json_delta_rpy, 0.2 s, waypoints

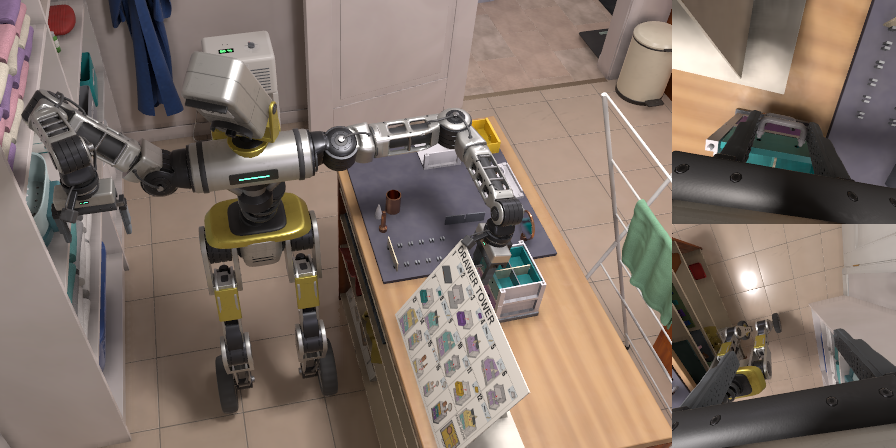R 323 -336 457, 0 0 -100, 0 -100 0, 110. L 328 528 128, 0 -18 -98, -100 -2 0, 54. Base. Camera 1408 -45 1547, -67 13 -73, 19 98 -1

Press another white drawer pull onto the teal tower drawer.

{"right": {"position": {"x": -0.5, "y": 0.0, "z": 0.0}}, "left": {"position": {"x": -0.1, "y": 0.0, "z": -11.0}, "rotation": {"roll": 0.0, "pitch": -0.3, "yaw": -0.1}, "grip": 0.40}, "base": {"forward": -0.1, "left": 0.0, "turn_left": 0.0}}
